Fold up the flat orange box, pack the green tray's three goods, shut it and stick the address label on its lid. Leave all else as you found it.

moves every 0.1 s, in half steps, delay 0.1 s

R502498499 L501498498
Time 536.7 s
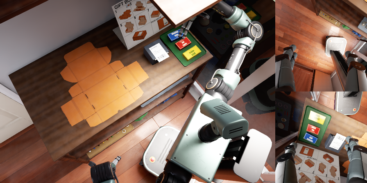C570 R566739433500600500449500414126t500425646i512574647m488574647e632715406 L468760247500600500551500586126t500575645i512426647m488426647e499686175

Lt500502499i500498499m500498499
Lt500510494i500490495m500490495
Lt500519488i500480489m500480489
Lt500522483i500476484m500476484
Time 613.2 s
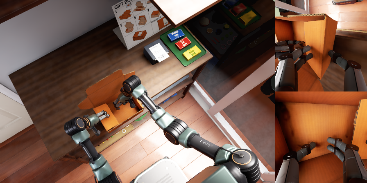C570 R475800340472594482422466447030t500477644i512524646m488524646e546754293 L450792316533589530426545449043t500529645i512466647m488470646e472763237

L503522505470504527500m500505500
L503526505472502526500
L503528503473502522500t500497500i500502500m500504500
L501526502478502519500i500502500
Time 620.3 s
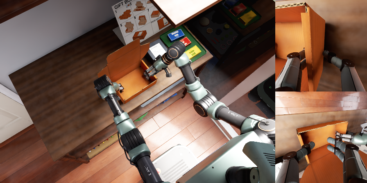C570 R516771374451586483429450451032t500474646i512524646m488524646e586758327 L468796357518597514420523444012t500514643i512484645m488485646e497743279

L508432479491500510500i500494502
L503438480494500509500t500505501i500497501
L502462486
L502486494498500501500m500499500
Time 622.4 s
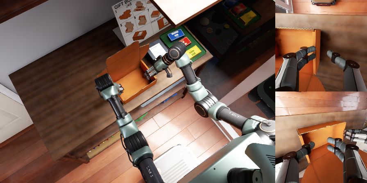C570 R517770374451586483429450451032t500474646i512524646m488524646e586758327 L467785350512599510419516443030t500525645i512478644m488478645e498746277

L497506495i500497503
L494480492498498501500m500497503
L480472476511500497500i500497503
L463470455527500493500i500500501
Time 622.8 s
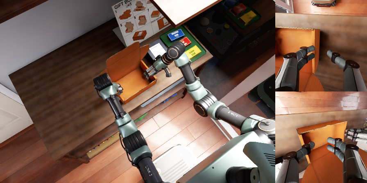C570 R516771375451586483428450452032t500474646i512524646m488524646e586758327 L465782349513598513420518442033t500525645i512474647m488475647e496748275

L452476439534500489500i500501499m500501499
L451480443534500489500i500502499
L470490467521500493500i500501499
hold
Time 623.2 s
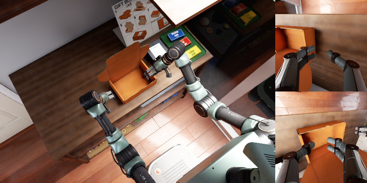C570 R516770374451586483429450451032t500474646i512524646m488524646e586758327 L456778339519593533422535448032t500525645i512476647m488476647e489756263

hold
hold
hold
L501496496
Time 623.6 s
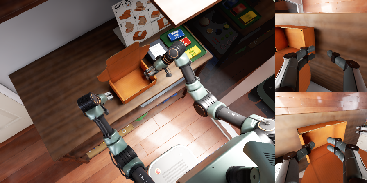C570 R516771375451586483429450451032t500474646i512524646m488524646e586758327 L456778339520592533422535448031t500525645i512476647m488476646e487757261

L501496496
hold
hold
hold
R526502509492524500500t500492500i500508500m500509500
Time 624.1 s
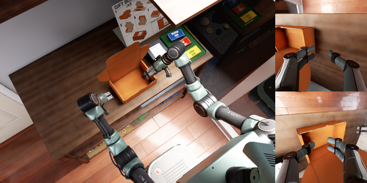C570 R516771374451586483429450451032t500474646i512524646m488524646e586758327 L456778339520592533422535448031t500525645i512476647m488476646e487757261

R551508520486548498500t500484500i500517500m500517500
R563512526482560497500t500477500i500524500m500524500 L502496499
R563510526482560497500t500474500i500526500m500526500
R562510525482558497500t500475500i500525500m500527500
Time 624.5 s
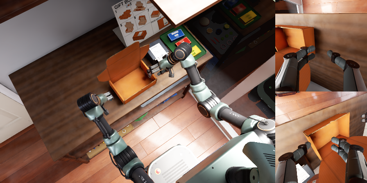C570 R526773379448585492416447484070t500456646i512543647m488543647e597764327 L456778339520592533422535448031t500525645i512476647m488476646e487757261

R558510524482558499500t500473499i500523500m500523500
R558512524482558497500t500482499m500514500
R560512523482558497500i500511499m500510499
R562510523482560497500
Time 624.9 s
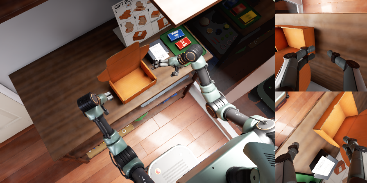C570 R539775385448586503418450528126t500426646i512570647m488570647e609768327 L456778339520592533422536448031t500525645i512476647m488476646e487757261

R562508523482558497500
R562508523482558497500
R565508522482560497500
R568510518482560497500
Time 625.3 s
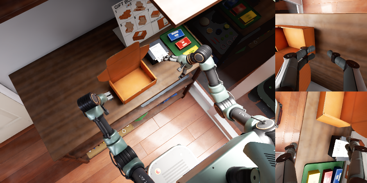C570 R552778390454588513439458566126t500425645i512574646m488574646e620770329 L456778339520592533422535448031t500525645i512476647m488476646e487757261

R570508517482558497500
R572508518482558497500
R566506516484554498500
R543504508490536499500
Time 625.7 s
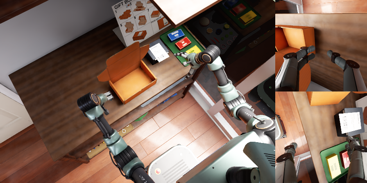C570 R567780395462591520473469591126t500425645i512574646m488574646e633768330 L456778339520592533422535448031t500525645i512476647m488476646e487757261

hold
R501498498
hold
hold
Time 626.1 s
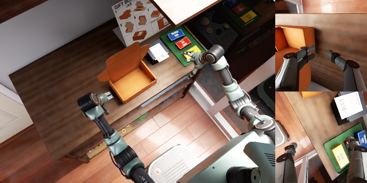C570 R571780396464591521482472594126t500425645i512574646m488574646e634768330 L456778339520592533422535448031t500525645i512476647m488476646e487757261

hold
R501496496
hold
hold
hold
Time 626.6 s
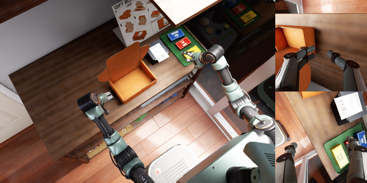C570 R571780395465591521482472594126t500425645i512574646m488574646e634768330 L456778339520592533422535448031t500525645i512476647m488476646e487757261

B500499505
B499493518
B498486535
B497479551
B497476560
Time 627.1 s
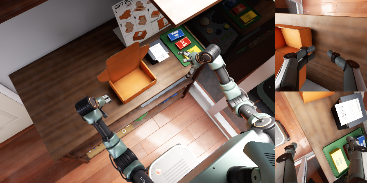C570 R564780395464591519477472593126t500425645i512574646m488574646e632768334 L453778333518592534425536444031t500525645i512476647m488476646e488757257

B497476561
B498478556
B498482545
B499489529
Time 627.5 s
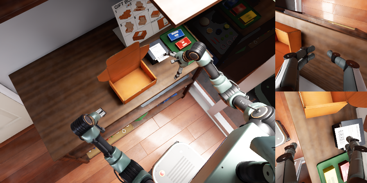C570 R544780394461591511460472587126t500425645i512574646m488574646e620768347 L446778311511592537437535431031t500525645i512476647m488476646e496757242

hold
hold
hold
hold
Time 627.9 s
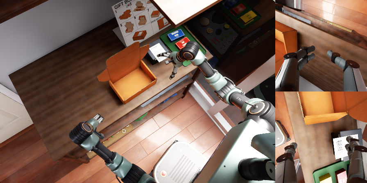C570 R540780393460591510457472586126t500425645i512574646m488574646e619768348 L445778307510592537440535429031t500525645i512476647m488476646e497757241

hold
hold
R533504522495526505500
R563512544491552510500
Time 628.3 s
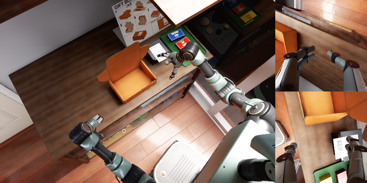C570 R540780394460591510458472587126t500425645i512574646m488574646e623768349 L445778307510592537440535429031t500525645i512476647m488476646e497757241

R576514554489562511500
R578514555489562511500
R575512554489562511500
R573512553489564511500
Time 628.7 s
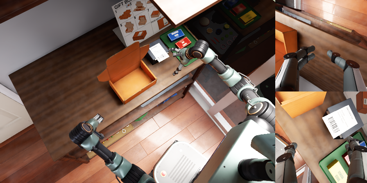C570 R557784406460589521503478598126t500425645i512574646m488574646e646759355 L445778307510592537440535429031t500525645i512476647m488476646e497757241

R571512551491562512500
R573514551491562512500
R573514553489562511500
R575512554489564511500
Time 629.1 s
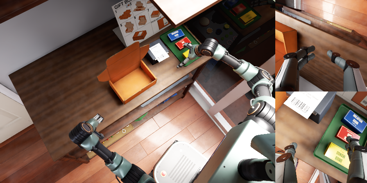C570 R572787418465588532549488587126t500425645i512574646m488574646e661745358 L445778307510592537440535429031t500525645i512476647m488476646e497757241

R573512551489562511500
R567512549491558512500
R543506531494538507500
hold
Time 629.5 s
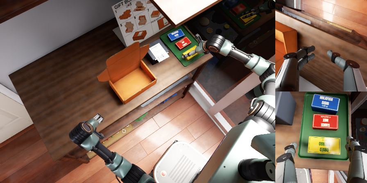C570 R587790429473588538581500558126t500425645i512574646m488574646e667736360 L445778307510592537440535429031t500525645i512476647m488476646e497757241

hold
hold
R501496496
R501500496
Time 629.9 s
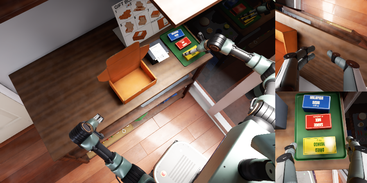C570 R587790430474588538582500557126t500425645i512574646m488574646e667736360 L445778307510592537440535429031t500525645i512476647m488476646e497757241

R494512490500496500500
R487524486500492500500
R491534487
R498538493
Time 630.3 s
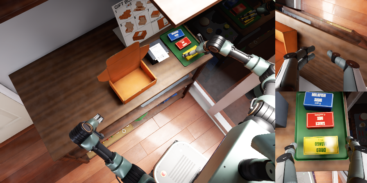C570 R585794428472588537580500560126t500425645i512574646m488574646e665742358 L445778307510592537440535429031t500525645i512476647m488476646e497757241

R501534496
R501524496
R501512496502498501500
R501504496
